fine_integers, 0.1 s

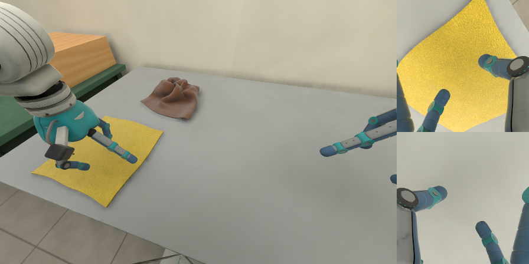R 365 -226 150, 0 0 -100, 98 21 0, 51, tips 0 -32 123, 93 0 111, 0 32 123, -93 0 111. L 265 295 88, 0 1 -100, -100 -4 0, 50, tips 0 32 123, 96 0 108, 0 -32 123, -96 0 108. Base. Head 17 46. Camera 153 24 346, 67 21 -72, 29 -96 0
36458,-22603,15030,19696,24427,-23,5054,0,-3232,12304,9302,0,11138,0,3163,12327,-9331,0,11113,26469,29535,8788,-22619,21651,166,5016,0,3189,12327,9637,0,10845,0,-3168,12329,-9596,0,10825,0,0,0,2992,7981

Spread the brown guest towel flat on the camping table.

36438,-22582,15055,19695,24428,-24,5044,0,-3225,12307,9636,0,10815,0,3148,12331,-9655,0,10799,27356,29801,9078,-22478,21800,168,4980,0,3113,12324,9592,0,10869,0,-3178,12323,-9602,0,10818,0,-2,1,2967,7981
